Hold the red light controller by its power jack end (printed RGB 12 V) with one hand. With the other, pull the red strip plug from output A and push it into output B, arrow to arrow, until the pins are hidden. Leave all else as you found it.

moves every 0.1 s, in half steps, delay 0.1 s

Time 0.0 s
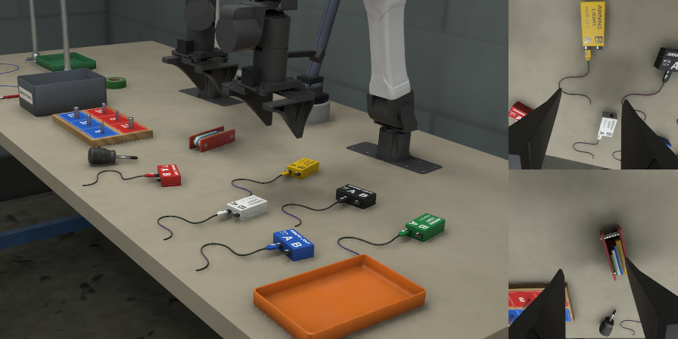C520 R480590615502600501568499427075 L514589547498600502566502425075

hold
R498496501498502494500 L499502498499506496500
R496490499496504487493 L495506497499516492500
R487486498493510477500 L489508497499528490500
R474484498492518469491 L480510496498540488500
R463490497494526462500 L470510497498550486500
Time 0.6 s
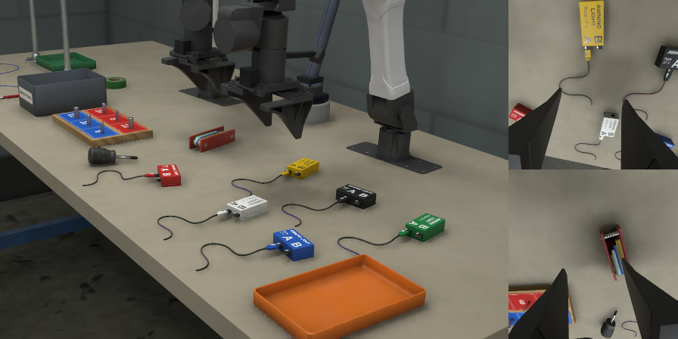C520 R479590615506600501566497425062 L513590547500600502562502422075

R456498495497532459494 L466508498496556487500
R457498497498534456500 L461508498495560485500
R461492504502534453493 L461508498495562485497
R460486500499536452500 L461508496495562485500
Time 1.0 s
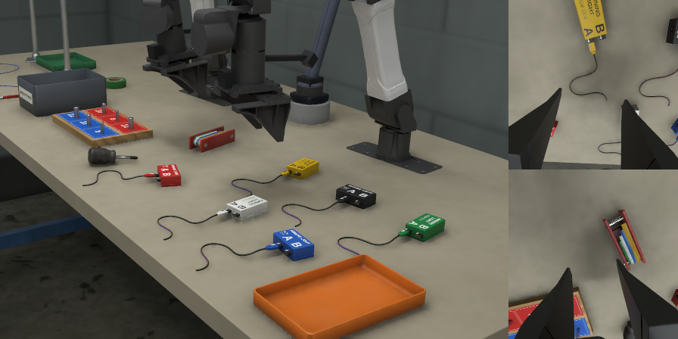C520 R471590615522598499551488415049 L507591548503600500543499410075

R455476490495536451494 L463508495495562485500
R451474484494538449500 L465506495495562485500
R446478484494538449493 L463506495497564484500
R446480484495536451500 L461508496497564484500
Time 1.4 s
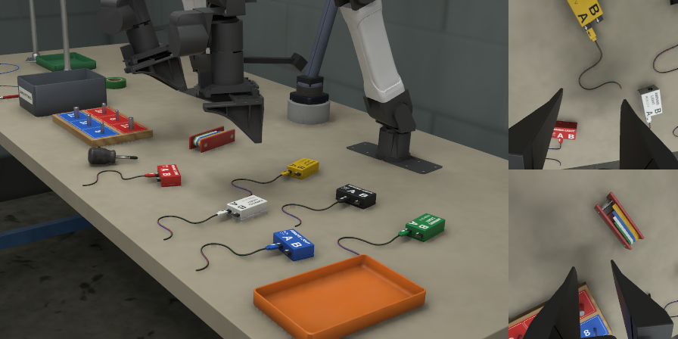C520 R462587614539592491530478407036 L500592549506600497517496402072

R444480484493536452495 L459510497496564482500
R446480488492532456500 L460512498494562483500
R451482491493530460500 L460512500494564483497
R458486493493524466500 L460510500494564483500
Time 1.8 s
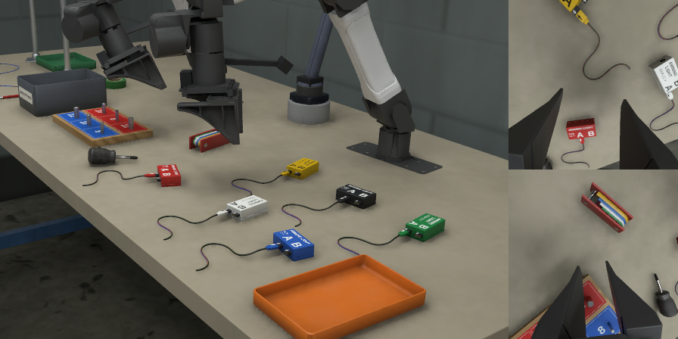C520 R452586613552583480507473404030 L493593549509599494490494401072

R468490493496516474500 L459510497494564483500
R481492494496510482500 L456510495495562485500
L458510493495562485500
L456512493495562485500
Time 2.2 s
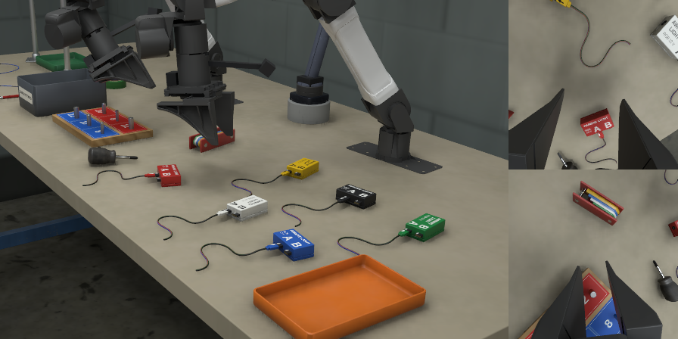C520 R447585613558577474496471404030 L486594550510599489464493407069

L453512496493564485497
L449514498493564485500
L449514500493564485500
L449514498493564485500
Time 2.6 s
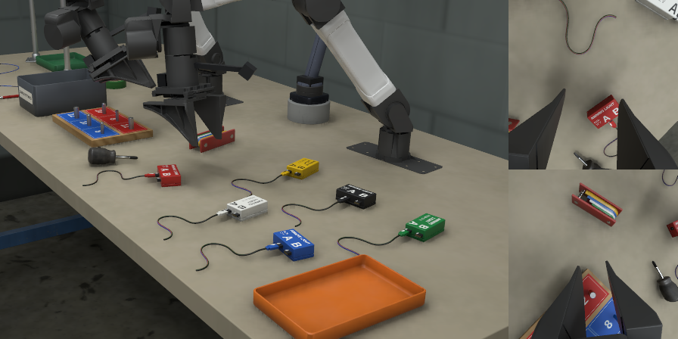C520 R447585613558577474495471404030 L479596550510598485441493419066

L451514497493564484500
L451514499493564484500
L451516499493566484500
L453516503494566481500
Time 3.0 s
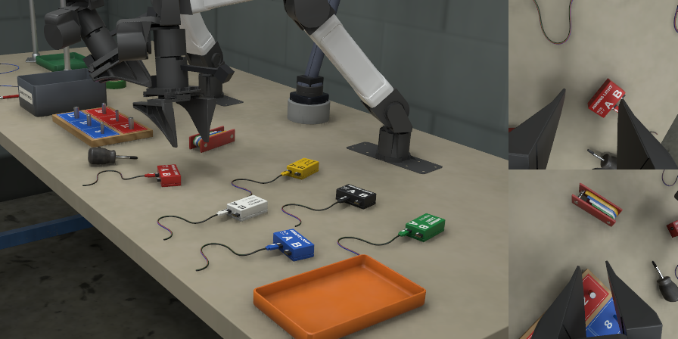C520 R447585613558577474495471404030 L472597551508598480422494438066

L453514503494564481497
L454514502494560483497
L463514502494554483500
L473514502495544485500
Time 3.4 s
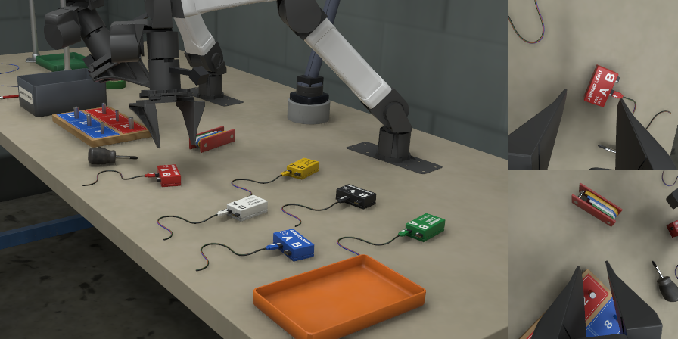C520 R447585613558577474495471404030 L466598552507597477408497460063

L480514502494532487500
L486512502
L490512501496516493500
L492510501
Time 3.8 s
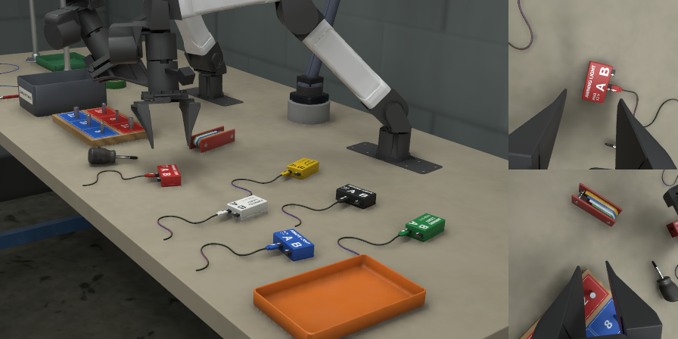C520 R447585613558577474495471404030 L464599552507597475404500472063

hold
hold
L494520502494504496500
L496538506494500494500
L493554511492500494500
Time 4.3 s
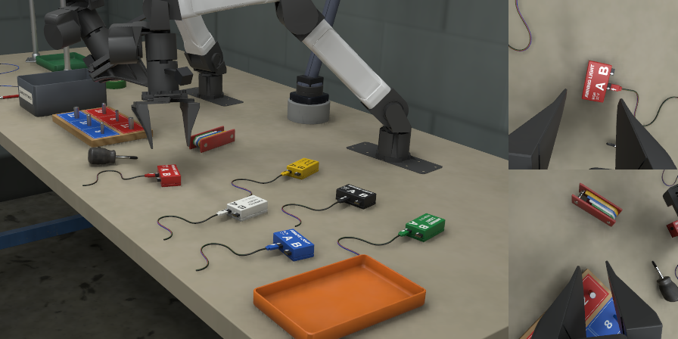C520 R447585613558577474495471404030 L463599552507597475403500474063

L487570517492500494500
L486580515492500494500
L488580508
L492574501492500496500
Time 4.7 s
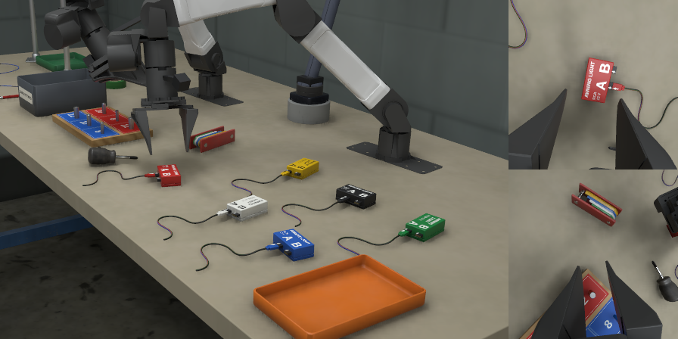C520 R447585613558577474495471404030 L462603554508596474403502475063

L497566497
L499556498
L504550499494498496500
hold
